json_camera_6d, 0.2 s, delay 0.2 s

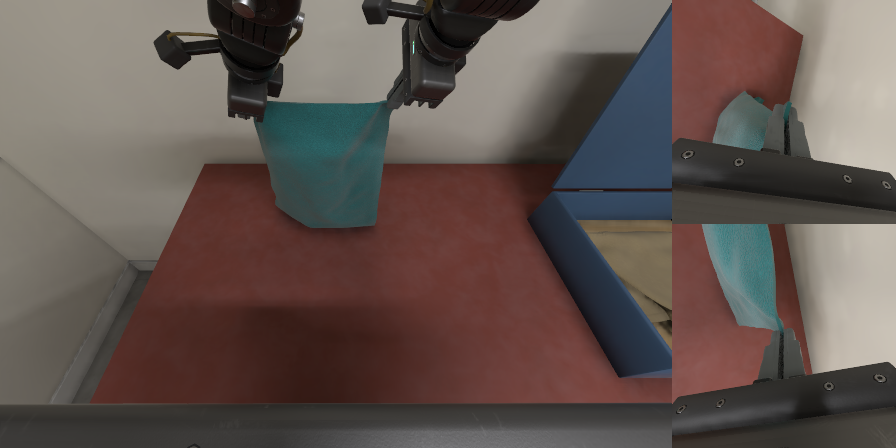R 97 -206 428, -20 9 97, 0 -100 9, 2. L -155 -195 441, -37 9 92, 0 -99 10, 3. Base. Head 0 52. Camera 578, 0 -62 -79
{"right": {"position": [0.097, -0.206, 0.428], "rotation": [-0.979, -0.018, -0.204, 0.000, -0.996, 0.092], "gripper": 0.002}, "left": {"position": [-0.155, -0.195, 0.441], "rotation": [-0.927, -0.037, -0.372, -0.001, -0.995, 0.100], "gripper": 0.003}, "base": [0.000, 0.000, 0.000], "head": [-0.002, 0.907]}

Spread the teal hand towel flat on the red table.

{"right": {"position": [0.097, -0.161, 0.433], "rotation": [-0.979, -0.022, -0.203, 0.000, -0.995, 0.105], "gripper": 0.003}, "left": {"position": [-0.154, -0.149, 0.446], "rotation": [-0.928, -0.040, -0.372, -0.001, -0.994, 0.109], "gripper": 0.000}, "base": [0.000, 0.000, 0.000], "head": [-0.001, 0.907]}
